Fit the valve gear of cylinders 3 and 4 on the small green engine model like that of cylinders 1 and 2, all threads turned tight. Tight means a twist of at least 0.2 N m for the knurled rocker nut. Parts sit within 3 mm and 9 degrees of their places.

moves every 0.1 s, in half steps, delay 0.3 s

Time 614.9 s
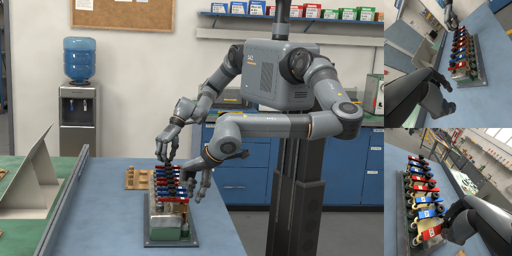C513 R482628684501600500425501433017t516531623i525564624m506565624r487540559e526570787 L506619566487599489566500425013t516474623i525433625m506457574r487460567e611557570

R497502501502598501500r500501499e535562394
R496502500502596501500
R497502501502598501500
R497502501502596501500e511526389
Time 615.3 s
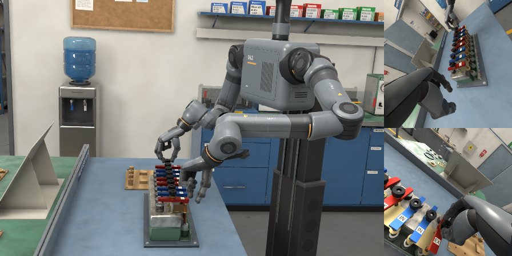C513 R481628684501600500400501500017t517531623i525564624m506565624r487541558e540590770 L506619566487599489566500425013t516474623i525433625m506457574r487460567e611557570

R497502501502576501500e495512417
R499500502502540501500
hold
Rt501509498i500496499m500499500r500501499
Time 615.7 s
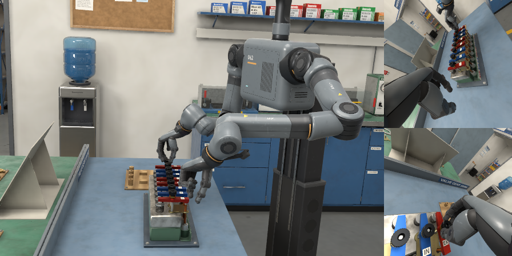C513 R481628684501600500424501565017t517531623i525564624m506564624r487542557e545598746 L506619566487599489566500425013t516474623i525433625m506457574r487460567e611557570

Rt501507499
Rt500504499i500498500
R499502502500498500500t500501500i500499500m500499500r500499501
R499502502500496500500t500499500i500501500m500501500
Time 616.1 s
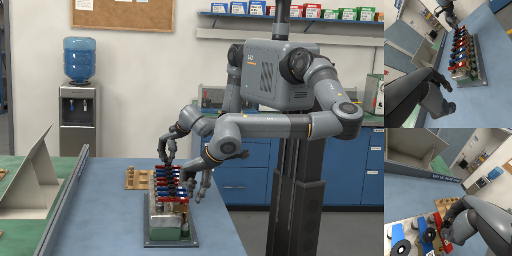C513 R481628684501600500432500573017t517530623i525564624m506565624r486543557e544599740 L506619566487599489566500425013t516474623i525433625m506457574r487460567e611557570

R499502502500494500500t500499500i500502500m500502500
R499502502501476498500
R500500500500440500500e513494558
R501500503500414500500
R503498504500404500500t500500499
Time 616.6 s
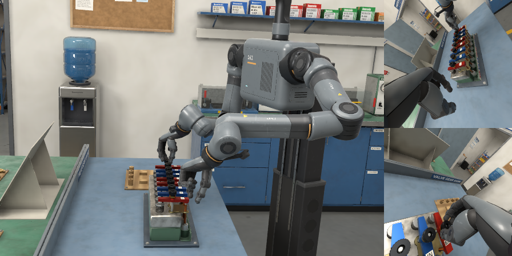C513 R481628684500600500430500571020t517528624i525565624m506565624r487542557e544599741 L506619566487599489566500425013t516474623i525433625m506457574r487460567e611557570

R503498504498402499500
R501500503498402499500t500501499e468444614
R499500502498402499500m500499500
R500498500498402499500
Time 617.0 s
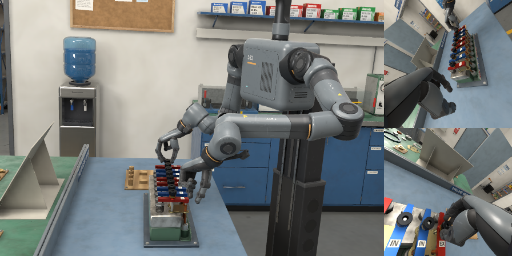C513 R481628684501600501403500523022t517528623i525566624m506567624r487542557e544596758 L506619566487599489566500425013t516474623i525433625m506457574r487460567e611557570

R500498500498404499500
R500498500498402499500e418396566
R500498500498402499500
R499498502497404496500
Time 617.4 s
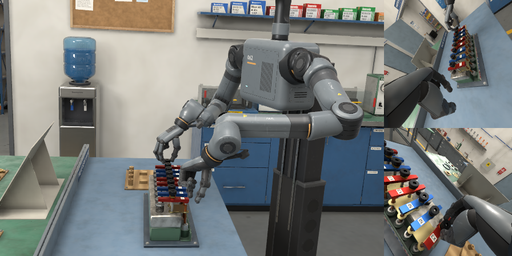C513 R481628685500600502412501453022t517528623i525567625m506566624r487542557e536582780 L506619566487599489566500425013t516474623i525433625m506457574r487460567e611557570

R497498501497406496500
R495496502498412499500e413410481
R496496503500416500500
R499498502501412498500i500499499
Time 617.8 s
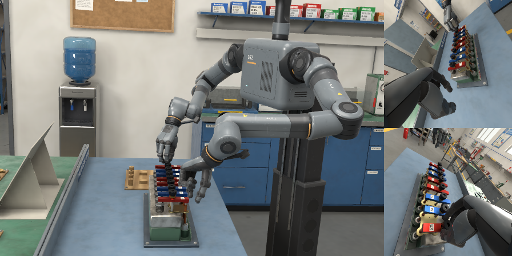C513 R482629685500600502466502406021t517528623i525567625m506566624r487542557e516559790 L506619566487599489566500425013t516474623i525433625m506457574r487460567e611557570

R500496500499414497500i500498499
R504496497497446496500i500496499m500502500
R505498498499480497500
R506498501i500496499m500504500
